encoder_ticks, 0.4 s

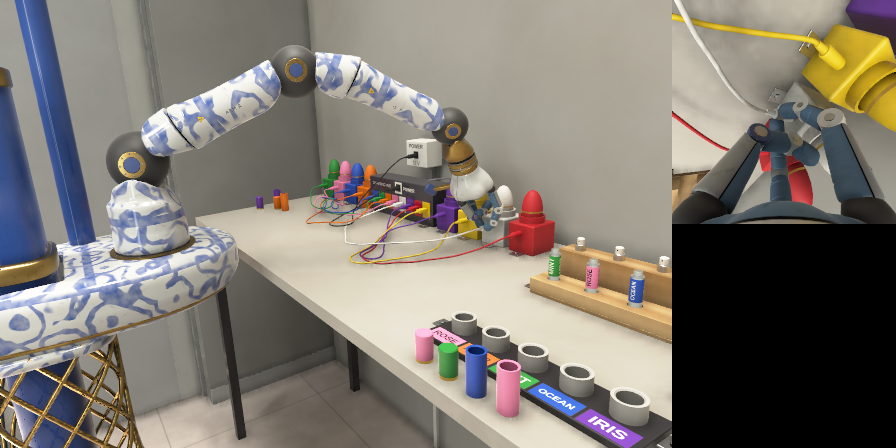R joints 21 59 -2 60 18 40 -36, 732 -219 54, 42 1 -91, 91 5 42, 17, tips 0 28 103, 10 -3 142, -9 -5 142. Torso joints 554. Base. Camera -55 -975 360, 46 85 -26, 87 -49 -7
2281,2721,2026,2726,2248,2498,1643,17,0,28,103,10,-3,142,-9,-5,142,554,0,0,2048

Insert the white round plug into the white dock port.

2281,2724,2026,2720,2249,2498,1643,25,0,28,103,22,3,141,-22,2,143,554,0,0,2048
